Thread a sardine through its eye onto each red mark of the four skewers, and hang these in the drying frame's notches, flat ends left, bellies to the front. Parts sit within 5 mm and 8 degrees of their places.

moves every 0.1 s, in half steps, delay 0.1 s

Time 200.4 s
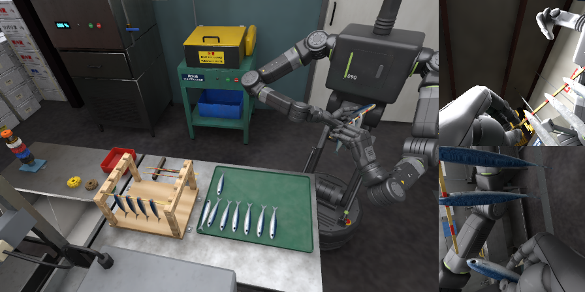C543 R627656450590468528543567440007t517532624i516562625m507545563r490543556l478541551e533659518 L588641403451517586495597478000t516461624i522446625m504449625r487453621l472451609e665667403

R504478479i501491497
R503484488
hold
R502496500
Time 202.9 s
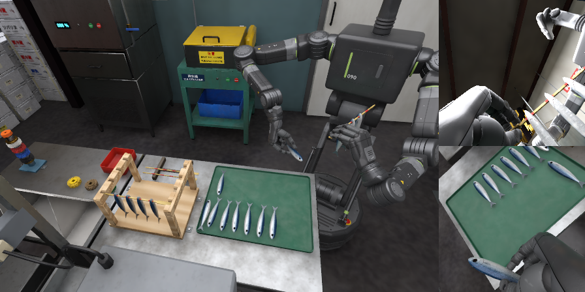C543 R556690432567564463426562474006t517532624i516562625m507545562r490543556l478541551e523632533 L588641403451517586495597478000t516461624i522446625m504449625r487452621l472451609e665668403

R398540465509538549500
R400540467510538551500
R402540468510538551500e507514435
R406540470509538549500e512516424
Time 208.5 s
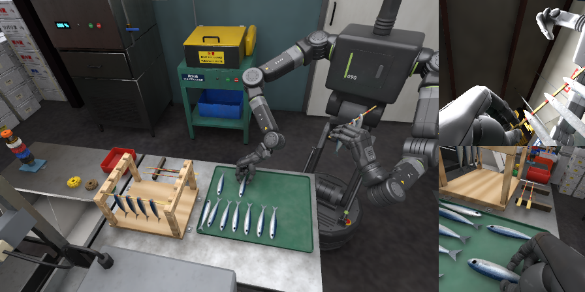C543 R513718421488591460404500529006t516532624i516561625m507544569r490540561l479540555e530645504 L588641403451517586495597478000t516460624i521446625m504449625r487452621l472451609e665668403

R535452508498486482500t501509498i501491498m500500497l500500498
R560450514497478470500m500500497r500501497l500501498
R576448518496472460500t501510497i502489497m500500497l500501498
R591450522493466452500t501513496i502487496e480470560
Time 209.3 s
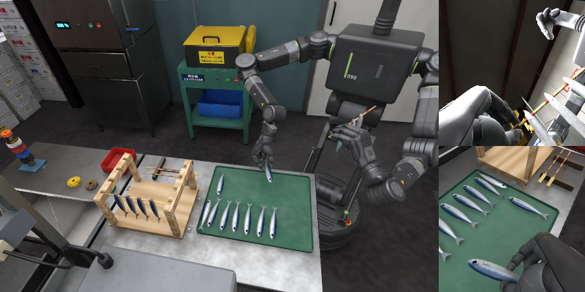C543 R543700427545579459412547494007t516531624i515562625m507545563r490542556l478542551e523635525 L588641403451517586496597478000t516460624i521446625m504449625r487452621l472451609e665668403

R612450534488460449500i504479492
R613450536488460449500
R615450536488462449500
R617448536486462449500
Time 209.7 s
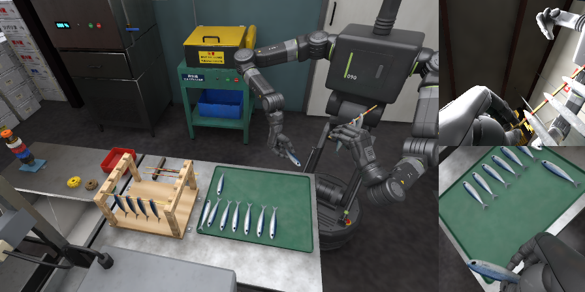C543 R566689434578555470437571469006t516532624i517561625m507545563r490543556l478542551e523635533 L588641403451517586495597478000t515460623i521446625m504449625r487452621l472451609e665668403

R615450536486462449500
R615450536486462449500e504522504
R616450534486462447500
R616450534484462447500t503521493
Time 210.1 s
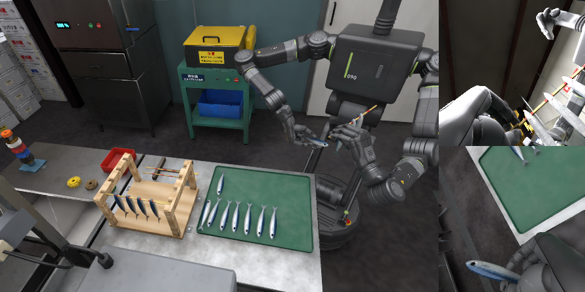C543 R589678442597523489474583450006t515532624i517562625m507545563r490543556l478542551e524639534 L588641403451517586495597478000t515460623i521446625m504449625r487452621l472451609e665668403

R616450534484464447500
R616450534484464449500
R608450531487466451500
R597452526487470455500
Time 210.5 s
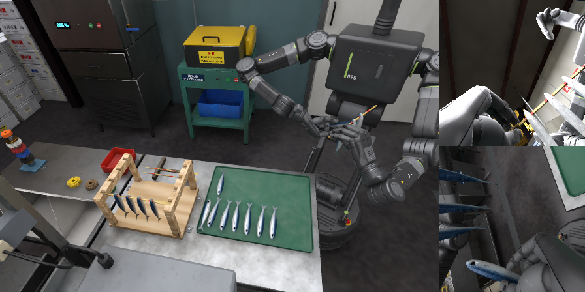C543 R612667449599489513517579440006t516532624i517562625m507545563r490543556l478542551e528651528 L588641403451517586495597478000t515460623i521446625m504449625r487452621l472451609e665668403

R580452513490476463500
R556454498491484475500t504518494i502482493
R534460482497492486500t503511497i500489496
R518466476499496494500t503509498i500491497 Lt500479491i500511495
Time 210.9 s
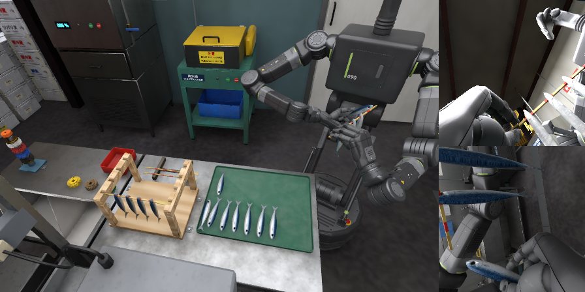C543 R625657450591469528542568439007t517532624i517562625m507545563r490543556l478542551e532659520 L588641403451517586495597478000t515460623i521446625m504449625r487452621l472451609e665668403

R508472477i500491497
R502480484t501509497e498488480
R503490492t500510497
Li498510496r502506497
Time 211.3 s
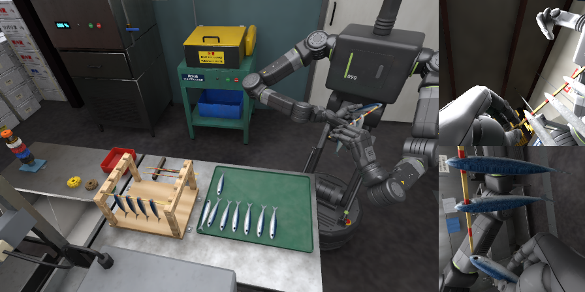C543 R627652446590468529544567440008t518531624i515562625m507545563r490543556l478542551e533658515 L588641403451517586495597478000t516461623i522446625m504449625r487452622l472451609e665668403

R502498502
hold
Li499511496r501504498
hold
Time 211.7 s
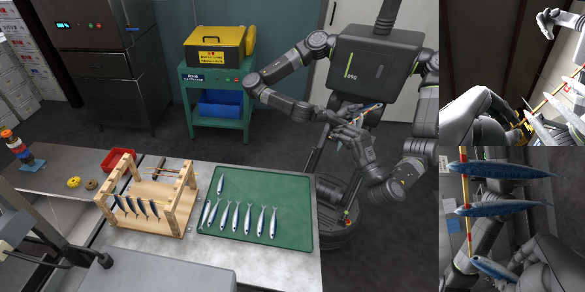C543 R627652446590467529544567440008t518531624i515562625m507545563r490543556l478542551e533658515 L588641403451517586495597478000t516460623i521446625m504449625r488453621l472451609e665668403

R502496500t499509497
R500494500
R498490498
R496490498
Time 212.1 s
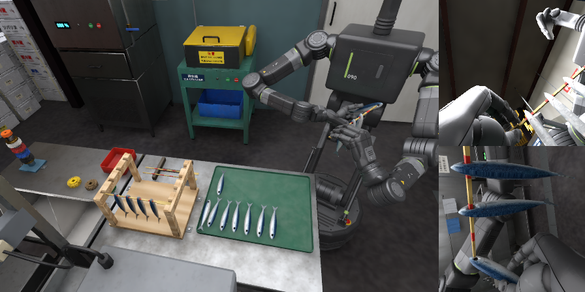C543 R626652446590467529544567440008t517531624i515562625m507545563r490543556l478542551e532657515 L588641403451517586495597478000t516461623i522446625m504449625r488452622l472451609e665668403

R496490496
R493494495
R491496493
R489498493
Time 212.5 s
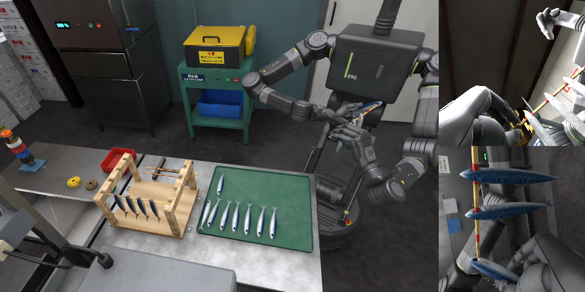C543 R625650445590467529544567440008t517531624i515562625m507545563r490543556l478542551e532657514 L588641403451517586495597478000t516461623i522446625m504449625r488452622l472451609e665668403

R491498495
hold
hold
Lt501479492
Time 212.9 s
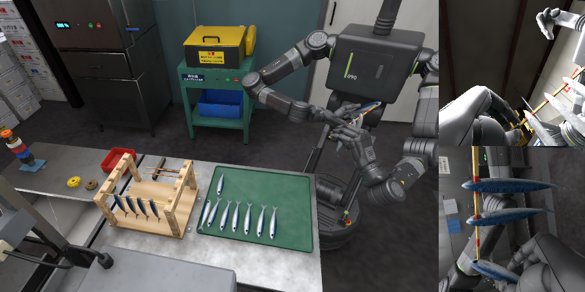C543 R623650444590468529544567440008t517531624i515562625m507545563r490543556l478542551e532657514 L588641403451517586495597478000t516461623i522446625m504449625r488452621l472451609e665668403

hold
hold
R506498503
R511498509t499509498
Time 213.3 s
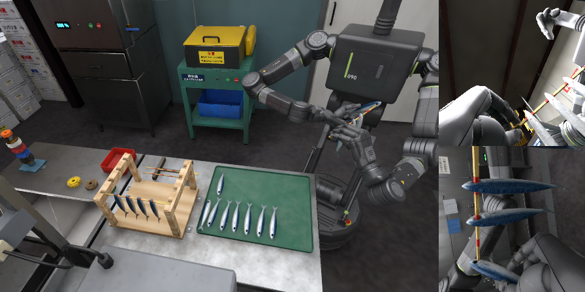C543 R623650444590468529544567440008t517531624i515562625m507545563r490543556l478542551e532657514 L588641403451517586495597478000t516461624i522446625m504449625r488452621l472451609e665668403

R515498512
R515498512
hold
R504500504
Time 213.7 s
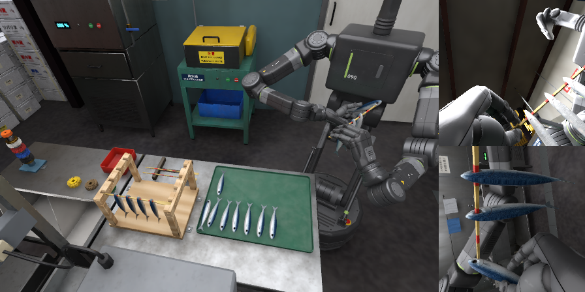C543 R626650446590467529544567440008t516531624i515562625m507545563r490543556l478542551e532657515 L588641403451517586495597478000t516461624i522446626m504449625r488452621l472451609e665668403

hold
hold
hold
R504502502502504498500
R504504502503506494500
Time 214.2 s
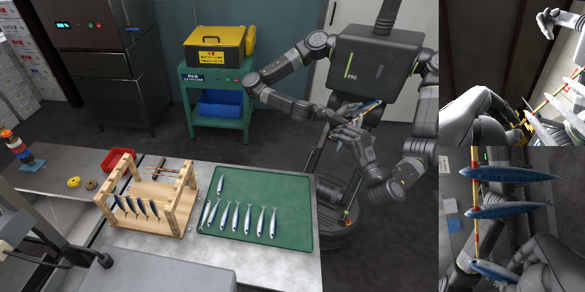C543 R626651446590467529544567440008t516531624i515562625m507545563r490543556l478542551e532657515 L588641403451517586495597478000t516461624i522446626m504449625r488452621l472451609e665668403

R506508503505506493500
R504506502503506494500
R500504498504504496500
R493500495
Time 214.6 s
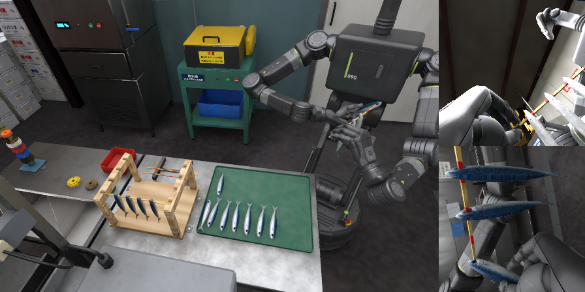C543 R626652446589463524544567440008t516531624i515562625m507545563r490543556l478542551e533660517 L588641403451517586495597478000t516461624i522446626m504449625r488452621l472451609e665668403

R489500493
R491498493
R495498494
R500498498
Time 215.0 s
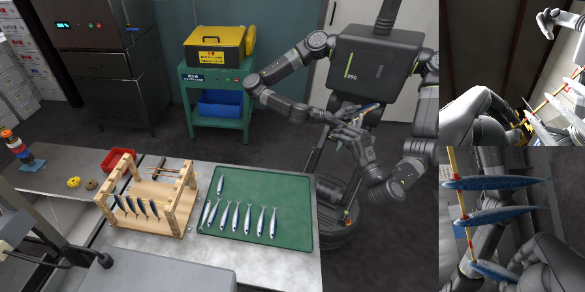C543 R624652444589462524544567440008t516531624i515562625m507545563r490543556l478542551e533660517 L588641403451517586495597478000t516461624i522446626m504449625r488452621l472451609e665668403

hold
hold
R498498500
R494498497
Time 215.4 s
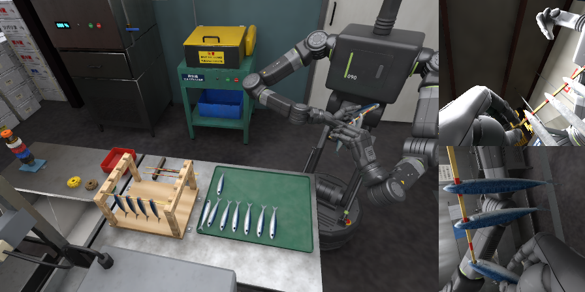C543 R624652444589462524544567440008t516531624i515562625m507545563r490543556l478542551e533660517 L588641403451517586495597478000t516461624i522446626m504449625r488452621l472451609e665668403

R487498489
R480498484
R472498479
R467498475
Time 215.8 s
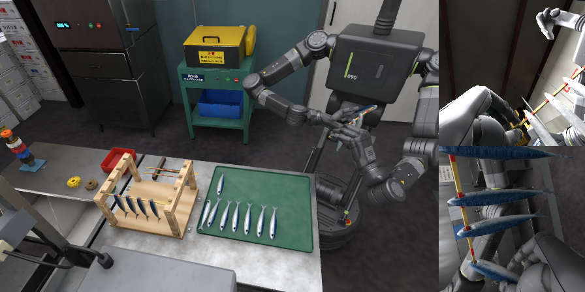C543 R620652441589462524544567440008t516531624i515562625m507545563r490543556l478542551e533659516 L588641403451517586495597478000t516461624i522446626m504449625r488452621l472451609e665668403

R469498477e499494490
R474498481e499492490
R483498488t501510497e499494492
R491498493
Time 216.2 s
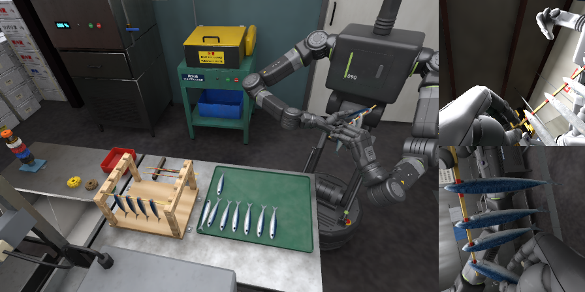C543 R614652436589462524544567440008t516531624i515562625m507545563r490543556l478542551e533658515 L588640403451517586495597478000t516461624i522446626m504449625r488452621l472451609e665667403

R498500498
R500498500
hold
hold
R504498504
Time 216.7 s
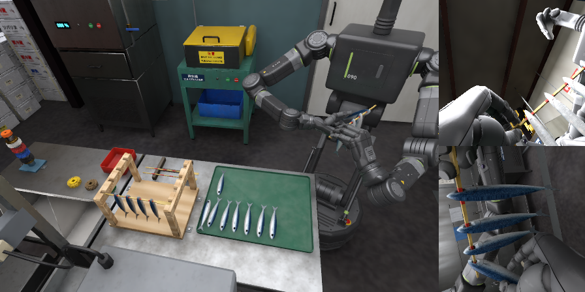C543 R613652436589462524544567440008t516531624i515562625m507545563r490543556l478542551e533658514 L588641403451517586495597478000t516461624i522446626m504449625r488452621l472451609e665668403

R506498503
Lt501479490
Rt501507498i501493498
Rt500502499i500498499
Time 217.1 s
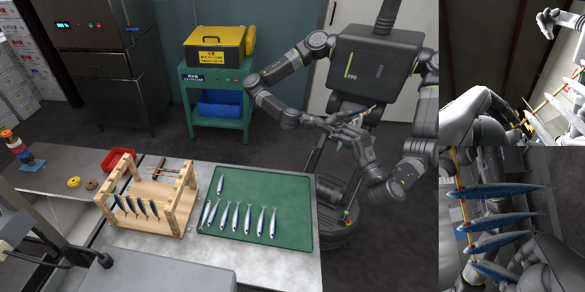C543 R614652436589462524544567440008t516531624i515562625m507545563r490543556l478542551e533658514 L588641403451517586495597478000t516460624i522446626m504449625r488452621l472451609e665668403

R502500502t500499500i500501500
R502506502t500499500i500501500
R502516502t500498500i500502500
R502534502t500498500i500502500
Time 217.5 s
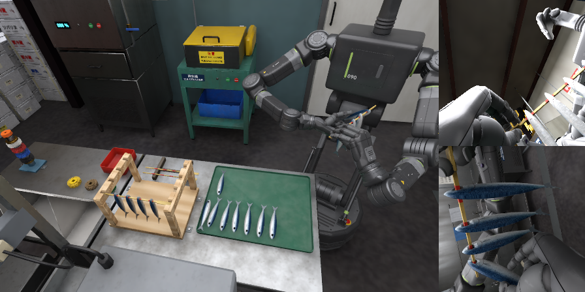C543 R614654436589462524544567440011t516529624i515564625m507545563r490543556l478542551e533659515 L588641403451517586495597478000t516461624i522446625m504449625r488452622l472451609e665667403

R502550502t500497500i500503500
R500564502
R494568503502502500500
R476556503504506502500i500501500m500499505r500499502l500500502
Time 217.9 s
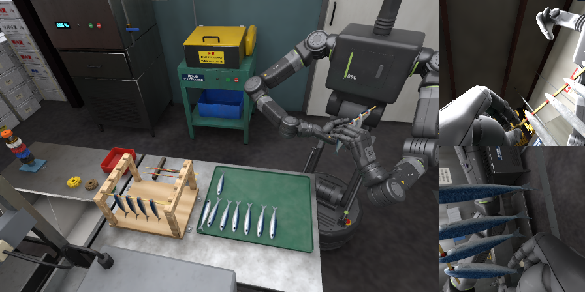C543 R613666436589461523544567440015t516526624i515567625m507545563r490543556l478542551e536664516 L588641403451517586495597478000t516461624i522446625m504449625r488452622l472451609e665668403

R454536503507510505500t500499500i500501500m500498507r500498506l500499503e489490527
R420506505511518511500m500498507r500499505l501497504
R396480507515524512500r500499503l501498505
R380464509517528512500m500500502r500500502l500500503 L502494502502500500500
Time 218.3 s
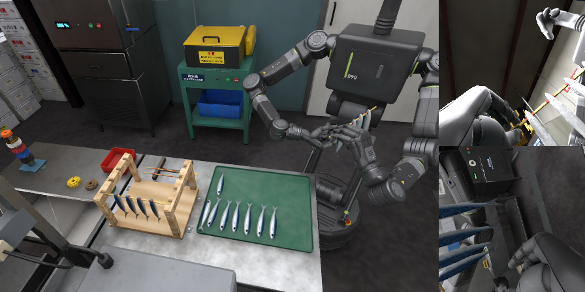C543 R599669437593465510534574441015t516526624i515569625m507542570r490541561l479539555e532659524 L588641403451517586495597478000t516461624i522446625m504449625r488452622l472451609e665667403

R375456512518530514500m500500502r500500502l500500503 L502488504504500502500e503496494
R375454514520532514500m500500502r500500502 L504476504506500503500e509494491
R375452516520532514500m500500502r500500502 L506466503509500505500e511494489
R375450518520534514500r500500502l501500501 L506454503511500509500e509494491
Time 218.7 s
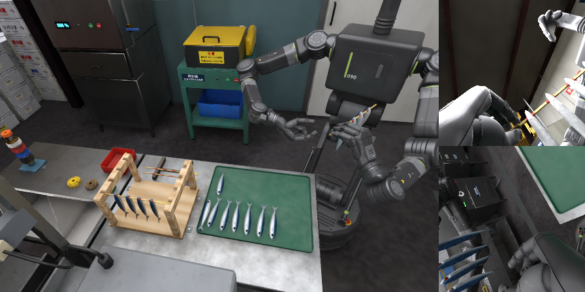C543 R574661439596474485514583447015t516525624i515569625m507542572r490541564l478539558e527646538 L588637404451513586493598482000t516461624i522446625m504449625r488452622l472451609e666667402

R375448518518534514500m499501501r500500502l501500501 L509446505515500510500e504498496
R378448521518536514500m499501501 L509438505517500512500
R382450523517536512500r500499501l500500501 L509438505517500512500
R392454524515534512500m500501501 L507434505518500514500
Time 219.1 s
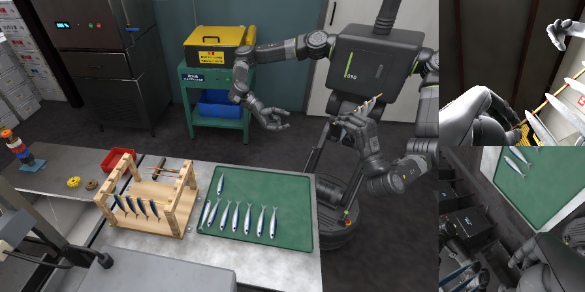C543 R548652442591487460494590457015t516525624i515569625m506543573r490541565l479539559e526634550 L589625404450500587486599492000t516461624i522446625m504449625r488452622l472451609e666667402

R410460520513528511500 L507436507518498514500
R437470513509520507500 L509438507519498512500
R463480508504514504500 L509442505517500510500
R484490504502508502500 L506450503515500510500
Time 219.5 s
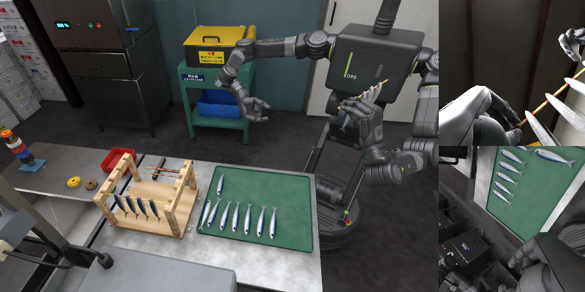C543 R533646445584494446483592465016t516525624i515569625m506544574r490540566l478539560e526630554 L590612406450485586478597504000t516461624i522446625m504449625r488452622l472451609e665668404

L506458503511500509500
L504472504509500505500
L504480502506500503500
L504490502
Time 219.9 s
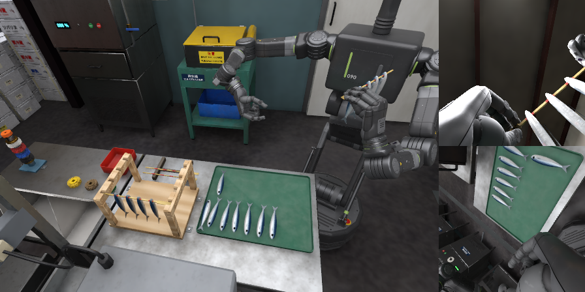C543 R532646445583495444483592466016t516525624i515569625m506544574r490540566l478539560e527629554 L590606406451478585473596510000t516461623i522446625m504449625r488452622l472451609e663668405

Lt502479492r500505497
hold
hold
hold
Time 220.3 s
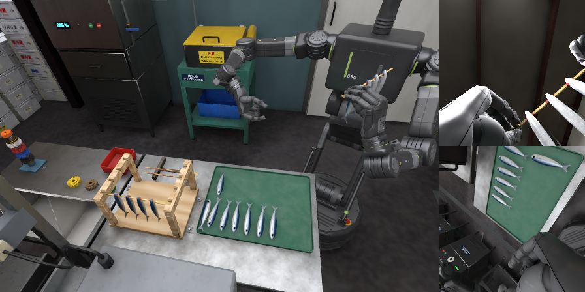C543 R533646445583495444483592466016t516525624i515569625m506544574r490540566l478539560e527629554 L590606406451477584473596510000t516461624i522446625m504449625r487452621l472451609e663668405

hold
B501498500
B502493501
B503488501
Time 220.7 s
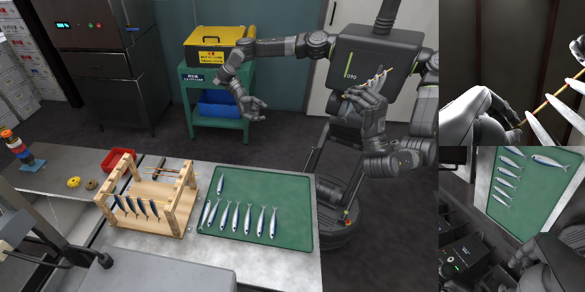C543 R532646445583495444482592466016t516525624i515569625m506544574r490540566l478539560e525630555 L590606406451477584473596510000t516461624i522446625m504449625r487452621l472451609e662668405

B505482502
B507477502
B509471502
B510467503
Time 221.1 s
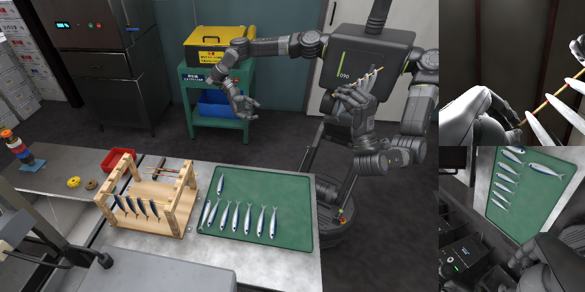C543 R523646448583495445483592466016t516525624i515569625m506544574r490540566l478539560e516630557 L580606409451477584473596510000t516461624i522446625m504449625r487452621l472451609e653668409

B511462504
B512458504
B514454504
B515450504
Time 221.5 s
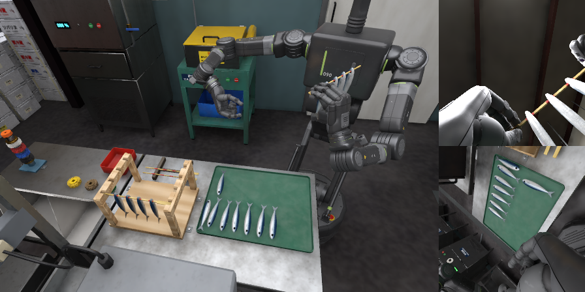C543 R506646453584495446483592465016t516525624i515569625m506544574r490540566l478539560e497630562 L564606415450477583473596510000t516461624i522446625m504449625r487452621l472451609e636668415

B516448505
B517444505
B517442505
B518440505
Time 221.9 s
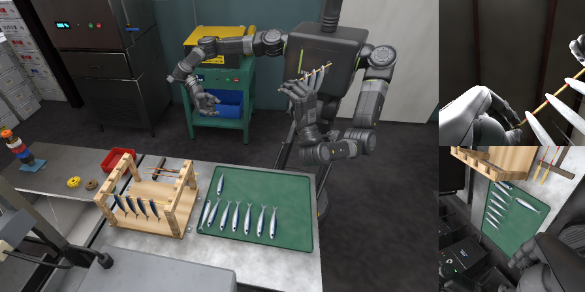C543 R482646459585495447484592465016t516525624i515569625m506544574r490540566l478539560e473630568 L541606422449477583473596509000t516461624i522446625m504449625r487452621l472451609e614668423

Lt501479491r502506497 B518440506
B519438506
B518438506
B518439505
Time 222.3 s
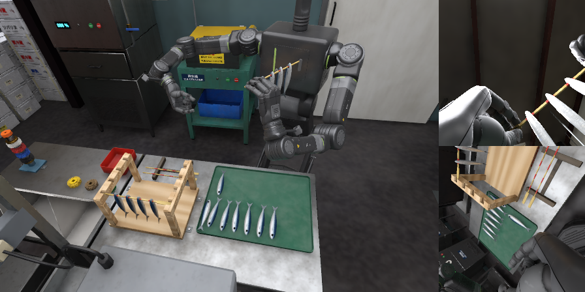C543 R457646465586495449484592465016t516525624i515569625m506544574r490540566l478539560e445630574 L516606429447477582472596509000t516461624i522446625m504449625r488452621l472451609e589668432

Lr500505497 B518440505
B518441505
B517442506
B517444506
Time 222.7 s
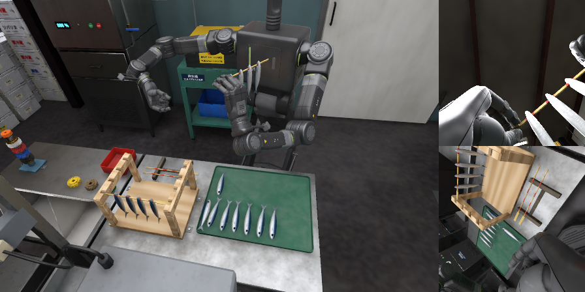C543 R432646471586495450485592465016t516525624i515569625m506544574r490540566l478539560e418629580 L492606436446477581472596508000t516461624i522446625m504449625r487452621l472451609e564669440

B516448505
B515451504
B513454504
B512458504
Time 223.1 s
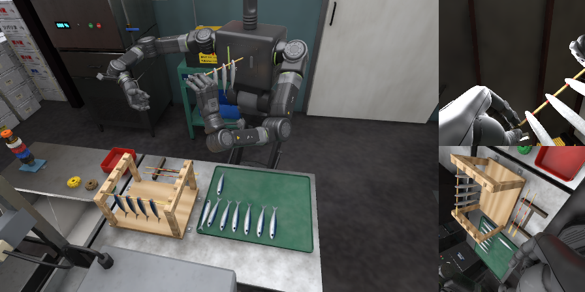C543 R411646476587495451486592464016t516525624i515569625m506544574r490540566l478539560e396629584 L471606441445477580472596508000t516461624i522446625m504449625r487452621l472451609e544669446

B511462503
B510467503
B509472503
B507477502
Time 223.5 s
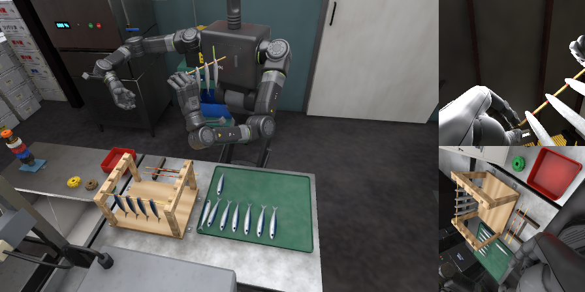C543 R396646479588495452486592464016t516525624i515569625m506544574r490540566l478539560e380629587 L457606445444478580472596507000t516461624i522446625m504449625r487452621l472451609e530669450

B505482501
B504488501
B502493501
hold
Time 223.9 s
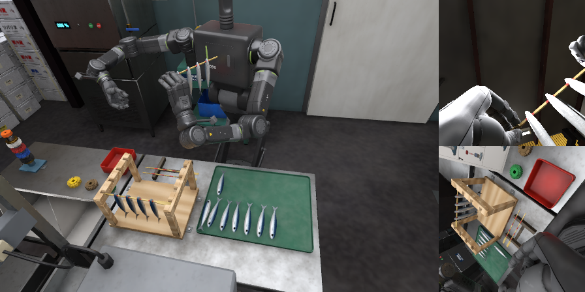C543 R391646480588495452486592464016t516525624i515569625m506544574r490540566l478539560e374629588 L451606446444477579472596507000t516461624i522446625m504449625r487452621l472451609e524669452

hold
hold
hold
hold
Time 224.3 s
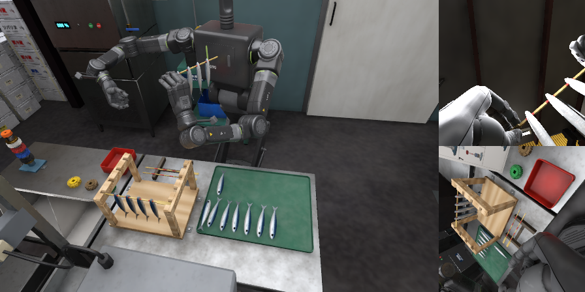C543 R391646480588495452486592464016t516525624i515569625m506544574r490540566l478539560e374629588 L452606446444477579472596507000t516461624i522446625m504449625r487452621l472451609e524669452

R500498502
hold
hold
hold
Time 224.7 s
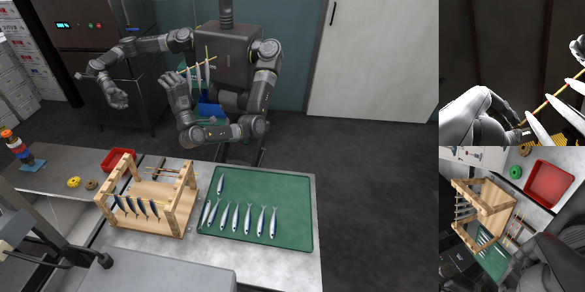C543 R391646480588495452486592464016t516525624i515569625m506544574r490540566l478539560e374629588 L451606447444477579472596507000t516461624i522446625m504449625r487452621l472451609e524668452

hold
hold
Lt500479490
Le516488484
Le531476470
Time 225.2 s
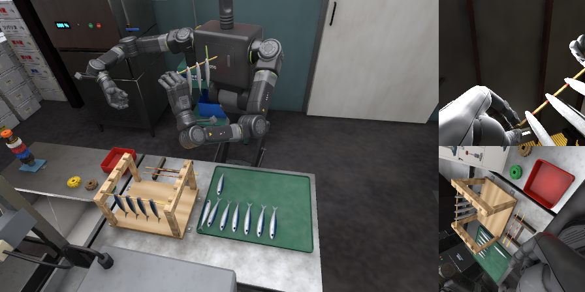C543 R391646480588495452486592464016t516525624i515569625m506544574r490540566l478539560e374629588 L451606447444477580472596507000t516461624i522447625m504449625r487452621l472451609e525668451

Le538468464
Le537464466
Le533462466
Le529458469
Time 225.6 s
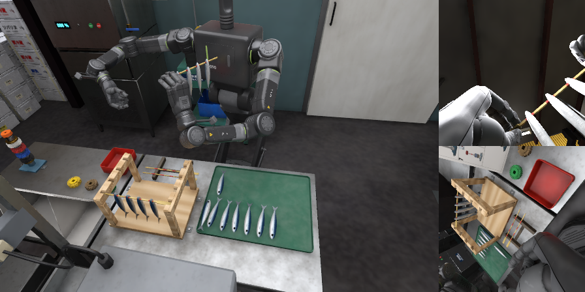C543 R391646480588495452486592464016t516525624i515569625m506544574r490540566l478539560e374629588 L452606446444477579472596507000t516461623i522447625m504449625r487452621l472451609e532661444

Le527456471
Le523452471
Le521452474
Le518450476
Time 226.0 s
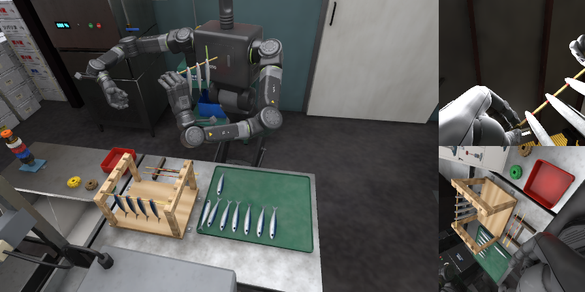C543 R391646480588495452486592464016t516525624i515569625m506544574r490540566l478539560e374630588 L452606446444477579472596508000t516461623i522447625m504449625r487452621l472451609e537652439

Le514448478
Le510448481
Le508446483
Le506446485
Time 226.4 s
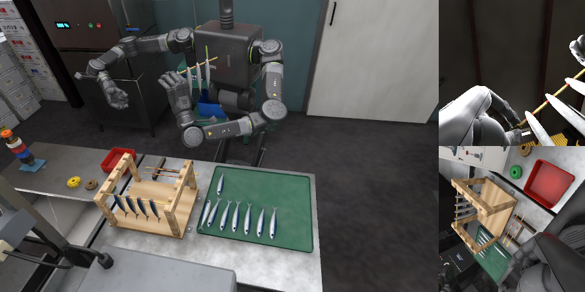C543 R391646480588495452486592464016t516525624i515569625m506544574r490540566l478539560e374629588 L452606447444477579472596508000t516461623i522447625m504449625r487452621l472451609e540642435

Le505444487
Le499450490
L504498500500498500500
L504500498498494498500
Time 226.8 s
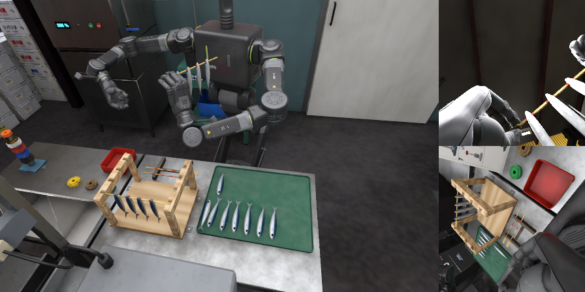C543 R391646480588495452486592464016t516525624i515569625m506544574r490540566l478539560e374629588 L452606446443477579472596507000t516461623i522447625m504449625r487452621l472451609e541633433

L504502496498490498500
L503502494498484498500
L505504491498478498500t500479492r502506497
L505508487498472496500
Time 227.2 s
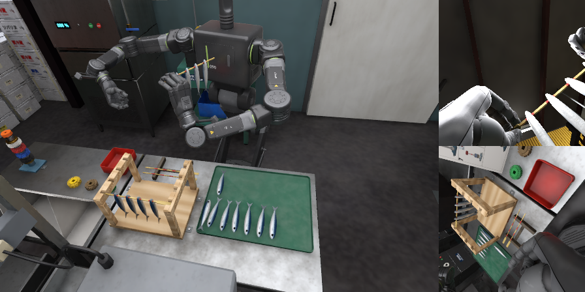C543 R391646480588495452486592464016t516525624i515569625m506544574r490540566l478539560e374629588 L451607445435479573473596503000t516461624i522447625m504449625r487452621l472451609e545633432

L504510483497466494500
L502512482497462494500
L502512480497462494500
L500514480497460494500t500479491r501505497
